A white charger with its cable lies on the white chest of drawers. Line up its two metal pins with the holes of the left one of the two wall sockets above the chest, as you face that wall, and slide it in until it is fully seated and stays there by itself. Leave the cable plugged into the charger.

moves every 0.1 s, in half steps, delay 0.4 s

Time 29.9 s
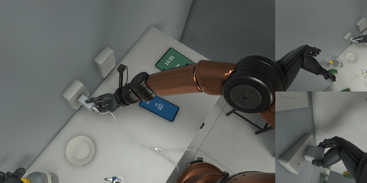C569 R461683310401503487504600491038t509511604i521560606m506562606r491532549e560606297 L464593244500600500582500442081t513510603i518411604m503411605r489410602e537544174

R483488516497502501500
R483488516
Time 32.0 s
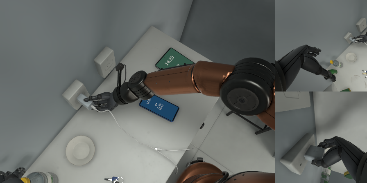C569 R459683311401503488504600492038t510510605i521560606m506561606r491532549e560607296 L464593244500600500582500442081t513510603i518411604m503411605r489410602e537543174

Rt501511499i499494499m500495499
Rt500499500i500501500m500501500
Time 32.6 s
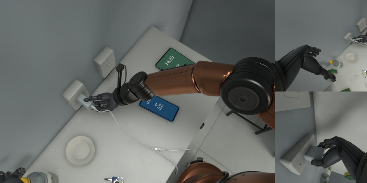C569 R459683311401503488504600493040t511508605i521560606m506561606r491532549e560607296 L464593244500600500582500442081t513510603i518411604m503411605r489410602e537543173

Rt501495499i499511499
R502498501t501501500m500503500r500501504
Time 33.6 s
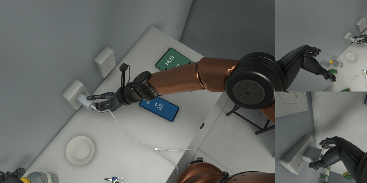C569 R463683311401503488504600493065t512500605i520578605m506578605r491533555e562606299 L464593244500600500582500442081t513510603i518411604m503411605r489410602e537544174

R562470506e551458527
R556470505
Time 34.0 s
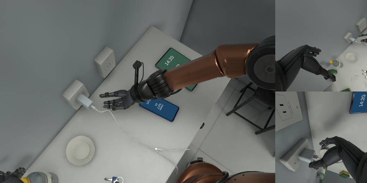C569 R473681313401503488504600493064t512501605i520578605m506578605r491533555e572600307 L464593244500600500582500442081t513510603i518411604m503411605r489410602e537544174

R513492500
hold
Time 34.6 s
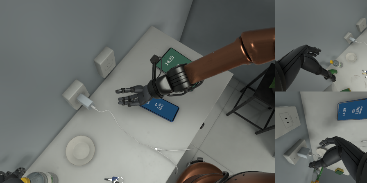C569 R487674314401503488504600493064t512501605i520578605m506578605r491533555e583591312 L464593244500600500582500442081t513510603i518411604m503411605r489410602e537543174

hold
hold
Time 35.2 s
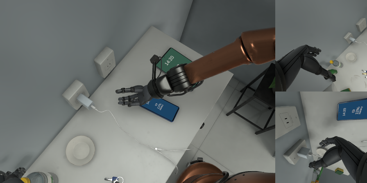C569 R487674314401503488504600493064t512501605i520578605m506578605r491533555e583591312 L464593244500600500582500442081t513510603i518411604m503411605r489410602e537543174

done
